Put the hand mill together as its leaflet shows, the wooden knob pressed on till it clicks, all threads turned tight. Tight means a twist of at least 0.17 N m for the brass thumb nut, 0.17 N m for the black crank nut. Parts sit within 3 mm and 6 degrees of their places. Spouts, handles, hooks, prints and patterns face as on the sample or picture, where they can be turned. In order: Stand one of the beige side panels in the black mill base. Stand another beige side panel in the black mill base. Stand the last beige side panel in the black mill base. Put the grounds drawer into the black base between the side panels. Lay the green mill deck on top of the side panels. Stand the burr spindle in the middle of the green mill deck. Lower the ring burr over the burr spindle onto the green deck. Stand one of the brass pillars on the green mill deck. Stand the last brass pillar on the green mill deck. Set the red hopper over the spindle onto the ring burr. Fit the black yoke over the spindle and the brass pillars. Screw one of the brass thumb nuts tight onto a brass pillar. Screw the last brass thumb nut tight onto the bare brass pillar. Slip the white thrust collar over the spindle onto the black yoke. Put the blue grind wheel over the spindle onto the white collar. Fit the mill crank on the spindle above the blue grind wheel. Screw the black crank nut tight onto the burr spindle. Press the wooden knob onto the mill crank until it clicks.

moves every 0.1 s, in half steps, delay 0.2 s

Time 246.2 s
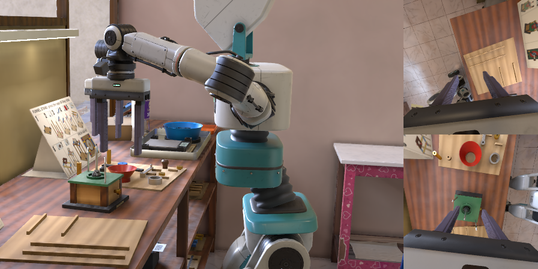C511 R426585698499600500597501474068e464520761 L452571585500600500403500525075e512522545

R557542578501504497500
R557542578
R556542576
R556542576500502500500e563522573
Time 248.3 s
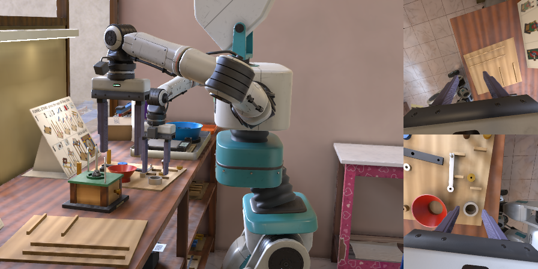C511 R460626745500600500595500470068e500542807 L452571585500600500403500525075e512522545

R500520500e491496493
R498510501500500500500e497502499
hold
hold
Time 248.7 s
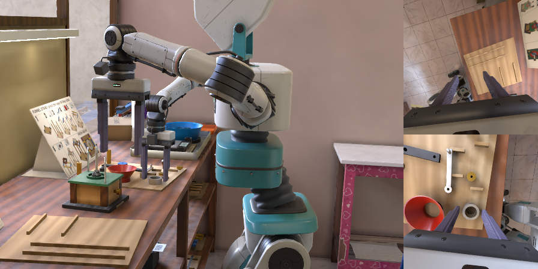C511 R460632745500600500595500470068e498543806 L452571585500600500403500525075e512522545

R500498500500500500468
hold
hold
hold
hold
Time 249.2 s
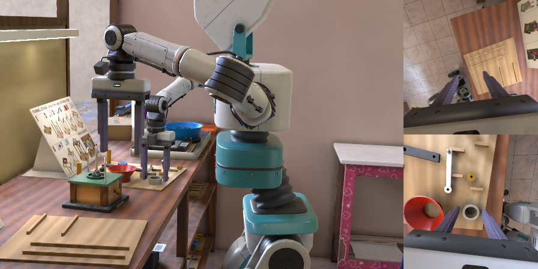C511 R460632745500600500595500470068e498543806 L452571585500600500403500525075e512522545

hold
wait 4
R500484500
R499462498
R495434493
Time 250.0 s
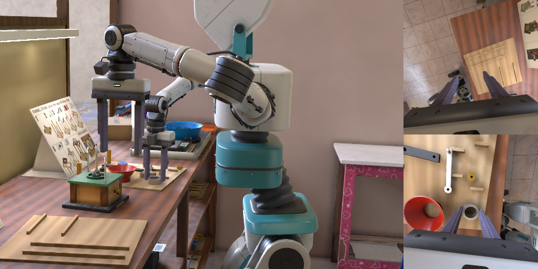C511 R460632745500600500595500470049e498543806 L452571585500600500403500525075e512522545

R491416484
R475412465
R461418447
R454422437500498500500e436452451
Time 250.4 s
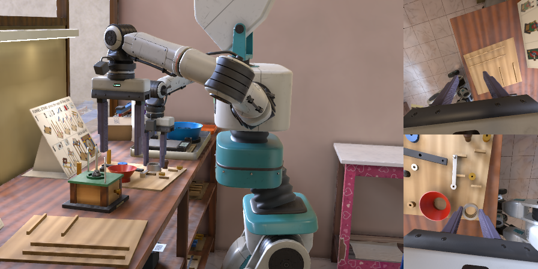C511 R458617742500600500595500470049e499539806 L452571585500600500403500525075e512522545

R453422435500498500500
R453424435500498500500
R453424435
R452424433499498503500
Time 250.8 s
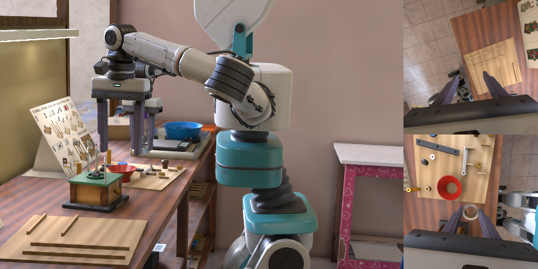C511 R448599729500600500596500471049e486530796 L452571585500600500403500525075e512522545

R452424433499498503500
R453424435500498500500
R451424436500498500500e468458424
R451424436
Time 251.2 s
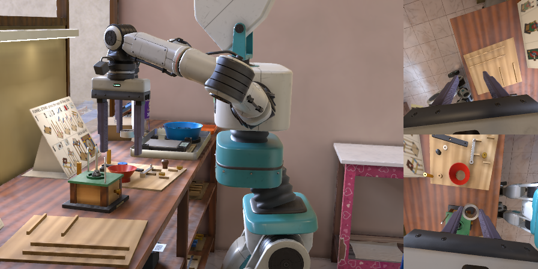C511 R438583714500600500596500472049e475521782 L452571585500600500403500525075e512522545

R452424438499498503500
R454428437
R454434437
R459460443501498502500
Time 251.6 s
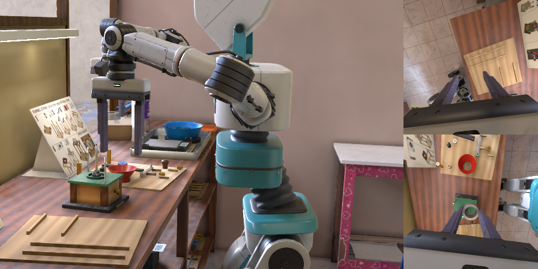C511 R428566700501600500596499474049e468513764 L452571585500600500403500525075e512522545

R466492456
R478532473
R487562484
R493578494
